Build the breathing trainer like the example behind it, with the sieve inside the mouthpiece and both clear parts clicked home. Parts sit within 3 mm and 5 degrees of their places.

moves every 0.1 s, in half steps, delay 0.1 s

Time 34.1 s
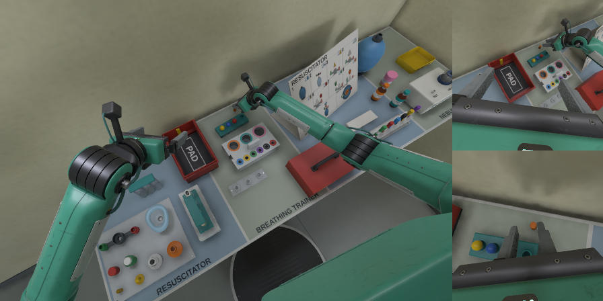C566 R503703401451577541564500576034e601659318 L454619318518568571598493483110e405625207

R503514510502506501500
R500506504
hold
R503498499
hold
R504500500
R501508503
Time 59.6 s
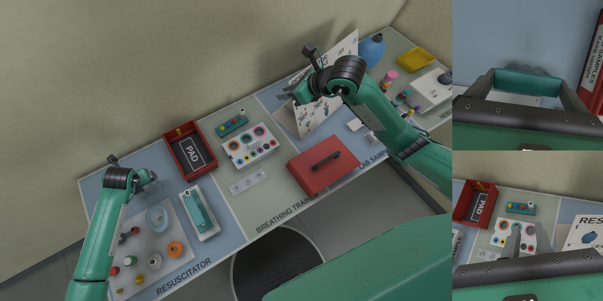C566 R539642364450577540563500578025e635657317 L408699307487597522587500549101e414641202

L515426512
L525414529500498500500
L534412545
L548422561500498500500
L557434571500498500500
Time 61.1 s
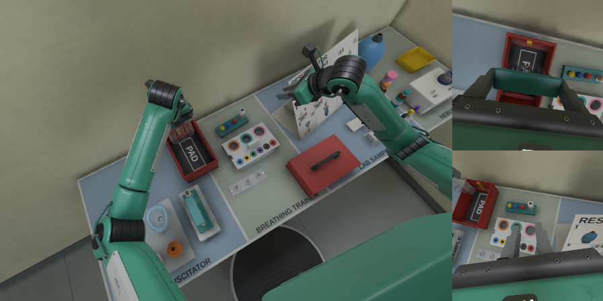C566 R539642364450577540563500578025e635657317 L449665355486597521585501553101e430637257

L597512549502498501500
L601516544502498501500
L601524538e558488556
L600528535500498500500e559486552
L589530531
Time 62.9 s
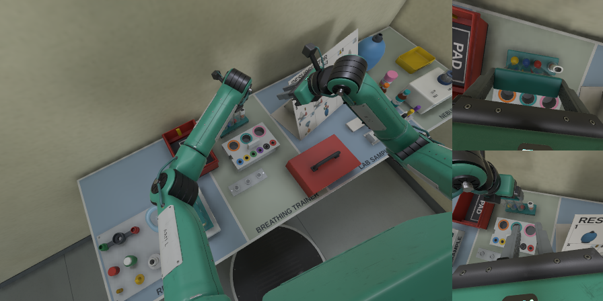C566 R539642364450576540563500578025e635657317 L493682377486597521583501555101e461635282

hold
hold
L493500506
L486506514
L485518516
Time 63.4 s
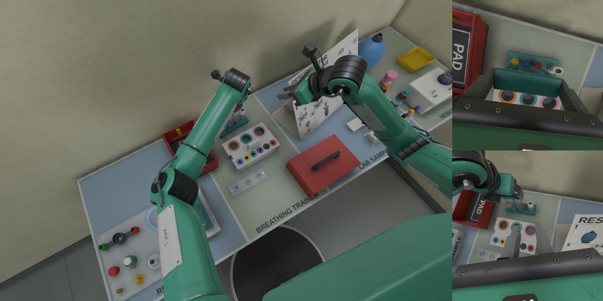C566 R539642364450576540563500578025e635657317 L492682379486597521583501555101e461635282

L489530511500498500490
L494534504
L498530499
L499524497
L499520497
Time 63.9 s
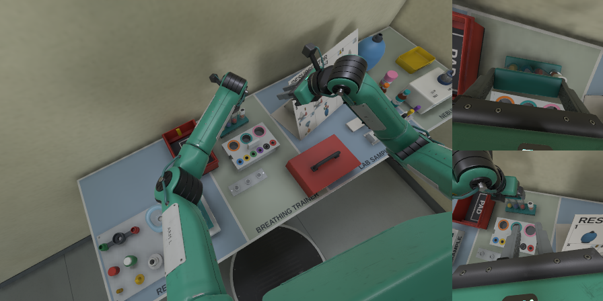C566 R539642364450576540563500578025e635657317 L490690381485597520583501556101e463635283

L499518497
L501518498
L499518497
L500524496
L499530497
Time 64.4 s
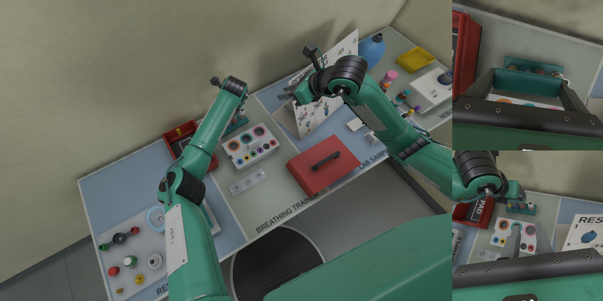C566 R539642364450576541563500578025e635657317 L490694381485597521583501556101e465636283

L499536497
hold
hold
L499524497
L499512497
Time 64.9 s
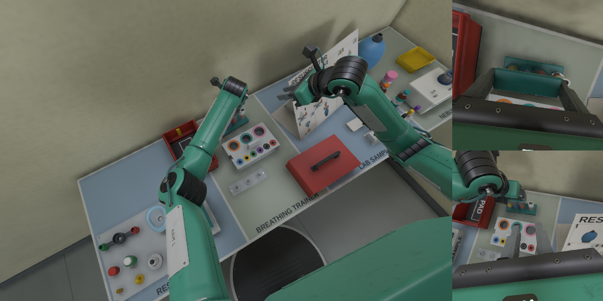C566 R539642363450576541563500578025e635657317 L490694381485597521583501556101e466636283

L499504497
L500496496
L500494496
L500492496
hold
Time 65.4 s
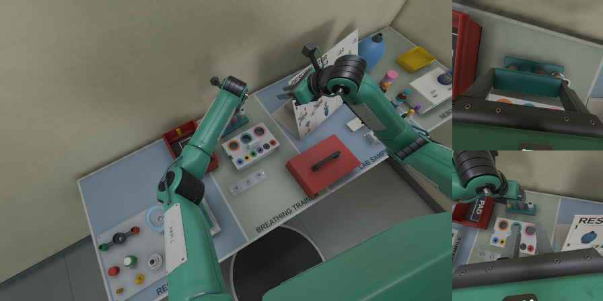C566 R539642364450577540563500578025e635657318 L490694381485597520583501556101e464636283

hold
L499496497
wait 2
L499500497
L499502497500500500510
L500502496
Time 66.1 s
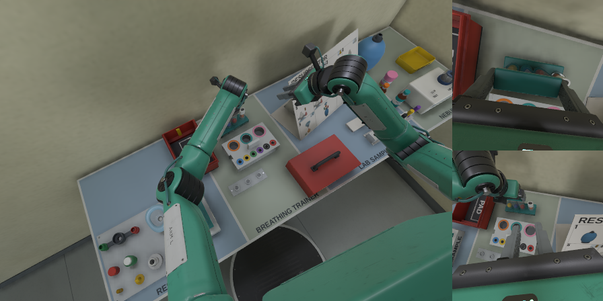C566 R539642364450576540563500578025e635657317 L490693381485597520583501556101e464636283

hold
hold
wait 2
L500488496
L500474494
L500454489
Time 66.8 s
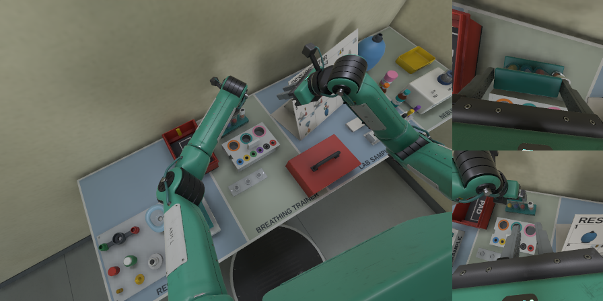C566 R539642364450576540563500578025e635657317 L490693381485597520583501556110e464636283

L499440480
L498430465e472496489
L499426452
L500432449
L499440451500500500500e460486487
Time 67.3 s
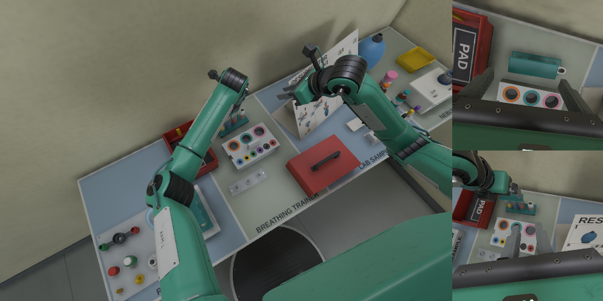C566 R539642364450576540563500578025e635657317 L491678375485597521583501556110e457635280

L498454454e459478491
L500466461e468480494
L500478472
L500486483
L500492489
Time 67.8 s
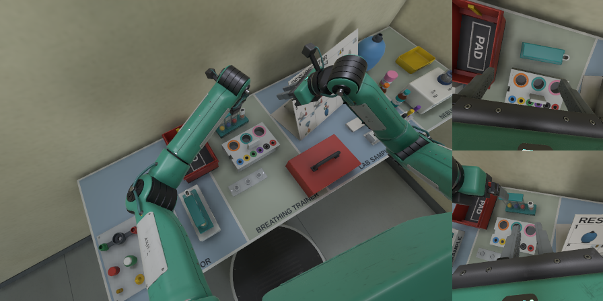C566 R539642364450576540563500578025e635657317 L491667365485597521583501556110e448631277

hold
hold
hold
hold
hold
